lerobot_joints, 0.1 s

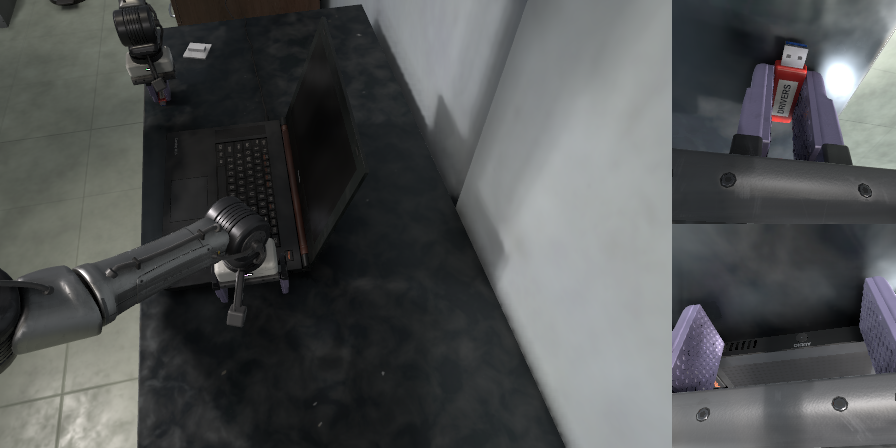R joints 71 50 -98 89 77 -68 -52, 532 -318 22, 0 0 -100, -100 -8 0, 94. L joints 50 57 -91 132 50 -80 -1, 303 223 14, 0 0 -100, -98 -17 0, 17. Torso joints 305. Base. Camera 639 -714 755, 5 57 -82, 100 -9 0
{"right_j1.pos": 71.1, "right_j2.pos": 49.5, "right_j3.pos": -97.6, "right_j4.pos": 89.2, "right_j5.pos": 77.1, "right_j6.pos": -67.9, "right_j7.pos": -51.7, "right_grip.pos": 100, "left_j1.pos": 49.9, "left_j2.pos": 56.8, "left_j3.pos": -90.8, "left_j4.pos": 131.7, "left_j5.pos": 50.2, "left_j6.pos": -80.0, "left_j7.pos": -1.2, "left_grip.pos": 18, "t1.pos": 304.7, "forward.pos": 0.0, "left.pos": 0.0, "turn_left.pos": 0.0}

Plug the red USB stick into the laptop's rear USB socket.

{"right_j1.pos": 70.9, "right_j2.pos": 49.4, "right_j3.pos": -97.6, "right_j4.pos": 89.2, "right_j5.pos": 77.2, "right_j6.pos": -67.8, "right_j7.pos": -51.4, "right_grip.pos": 100, "left_j1.pos": 50.4, "left_j2.pos": 56.8, "left_j3.pos": -91.5, "left_j4.pos": 131.6, "left_j5.pos": 50.2, "left_j6.pos": -79.6, "left_j7.pos": -1.1, "left_grip.pos": 0, "t1.pos": 305.6, "forward.pos": 0.0, "left.pos": 0.0, "turn_left.pos": 0.0}
